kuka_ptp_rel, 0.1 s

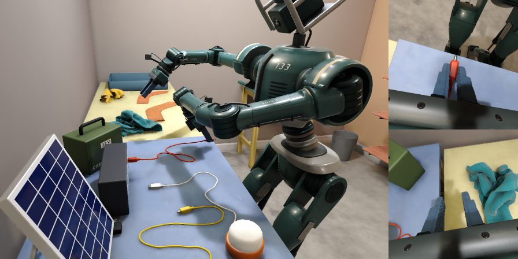R joints 73 88 -68 121 -112 59 36, 482 -387 185, 68 3 -74, 4 -100 0, 30. L joints 72 -17 -89 69 -77 94 -95, 259 -171 41, -52 4 -86, 3 100 2, 13. Torso joints 380. Base. Camera 639 756 490, -30 -87 -38, -95 32 2

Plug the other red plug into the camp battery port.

R: PTP_REL {A1 0.00, A2 0.07, A3 0.00, A4 0.04, A5 0.03, A6 -0.04, A7 -0.02}
L: PTP_REL {A1 2.05, A2 0.85, A3 -0.29, A4 0.57, A5 -1.41, A6 -0.82, A7 5.13}
L: GRIP(0.1)
